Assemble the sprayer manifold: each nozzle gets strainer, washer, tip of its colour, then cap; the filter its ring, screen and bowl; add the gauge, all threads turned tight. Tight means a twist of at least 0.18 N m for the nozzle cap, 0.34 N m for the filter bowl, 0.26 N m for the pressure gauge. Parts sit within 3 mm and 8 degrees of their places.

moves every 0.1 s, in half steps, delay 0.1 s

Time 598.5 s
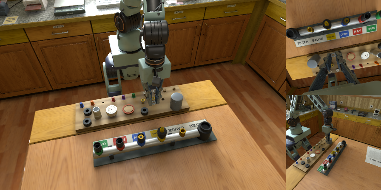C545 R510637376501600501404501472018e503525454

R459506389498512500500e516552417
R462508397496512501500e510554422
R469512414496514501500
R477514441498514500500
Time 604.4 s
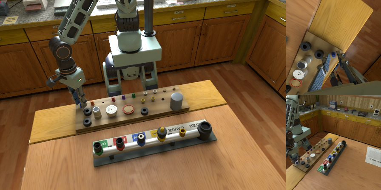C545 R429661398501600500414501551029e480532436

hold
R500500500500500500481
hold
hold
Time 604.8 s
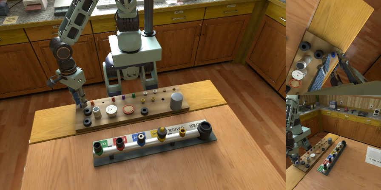C545 R429661398501600500414501552027e480532436

hold
R500500498500500500496
hold
R500500500500500500496
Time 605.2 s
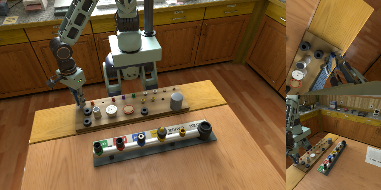C545 R429661398501600500414501552013e480532436

hold
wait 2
R500480500
R502458500500498500500
R507434495500490500500
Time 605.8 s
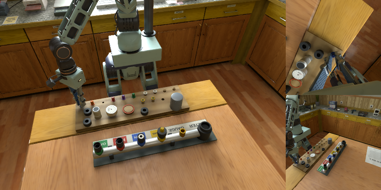C545 R429660398501600500414501551013e480531437

R518418485500482500500
R536414470500476500500
R558422455502474500500
R574442442502476500500
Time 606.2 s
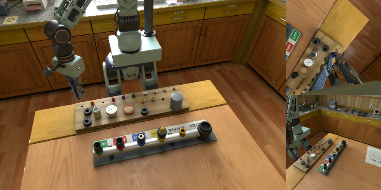C545 R433643394500600499409501540013e483525448

R585462434500478500500
R590480430500480498500
R594492427500480498500
R592500429500480498500e536520468
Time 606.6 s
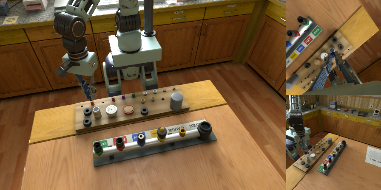C545 R451633381500600500403500524013e489525450

R592500429500482498500
R590502430498484500500
R590502430498484500500
R590502430498486498500
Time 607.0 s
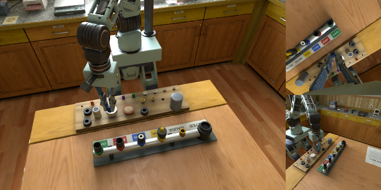C545 R472633365500600501401500510013e497530442

R592504429500486498500
R583510437500484498500
R569512447498484498500
R545514463498484498500
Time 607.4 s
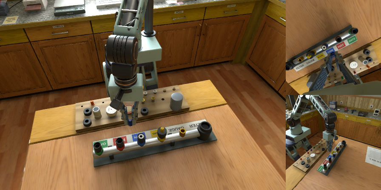C545 R492634351500600501400500499013e503538433

R527514478498484500500
R511510490
hold
R500500502500500498500
